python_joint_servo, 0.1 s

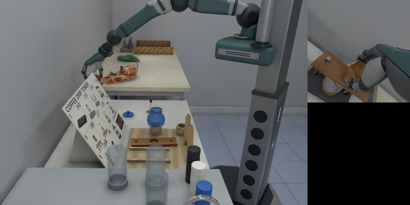R joints -35 74 52 18 0, 676 447 194, 0 0 -100, 82 57 0, 48, tips 16 14 124, 24 77 125, 6 77 125. Torso joints 753. Base. Camera -341 1360 600, 53 -76 -37, -82 -58 2
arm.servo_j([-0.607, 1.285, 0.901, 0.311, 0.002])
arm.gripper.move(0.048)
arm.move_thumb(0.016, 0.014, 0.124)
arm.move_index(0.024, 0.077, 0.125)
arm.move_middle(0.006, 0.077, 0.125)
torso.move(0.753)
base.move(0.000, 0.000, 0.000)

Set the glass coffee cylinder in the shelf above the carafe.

arm.servo_j([-0.607, 1.291, 0.899, 0.305, 0.002])
arm.gripper.move(0.034)
arm.move_thumb(0.016, 0.035, 0.121)
arm.move_index(0.023, 0.066, 0.123)
arm.move_middle(0.006, 0.065, 0.122)
